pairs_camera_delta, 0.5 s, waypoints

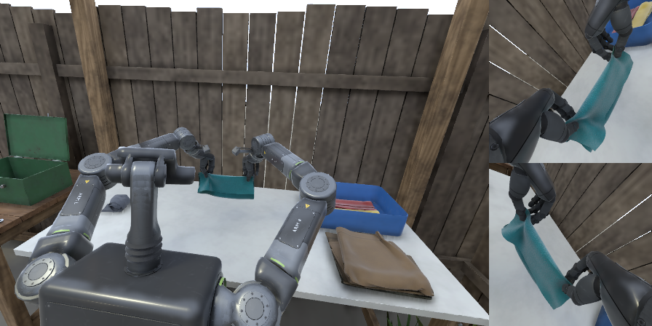R 16 66 1007, -3 91 41, -33 -40 86, 2, tips 18 38 124, 21 56 127, 9 54 127, -13 47 122, -28 49 109. L -170 51 1029, -3 91 41, -57 32 -75, 4, tips 17 -37 124, 20 -57 126, 5 -54 127, -13 -48 122, -27 -49 110. Base. Camera 641, 4 -94 -35

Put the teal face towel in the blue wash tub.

R: position x=-1 y=+0 z=+0 rotation rx=+0.0 ry=+0.1 rz=-0.2 grip=-2 thumb thumb_x=+3 thumb_y=+34 thumb_z=-18 index index_x=-2 index_y=-23 index_z=-11 middle middle_x=-3 middle_y=-14 middle_z=-8 ring ring_x=+0 ring_y=+0 ring_z=+0 | L: position x=-2 y=+0 z=+0 rotation rx=+0.0 ry=+0.0 rz=-0.1 grip=-4 thumb thumb_x=+2 thumb_y=-27 thumb_z=-13 index index_x=+0 index_y=+17 index_z=-8 middle middle_x=+0 middle_y=+11 middle_z=-6 ring ring_x=+0 ring_y=+1 ring_z=+0 little little_x=+0 little_y=+0 little_z=+0 | base forward=+4 left=-22 turn_left=+0.0
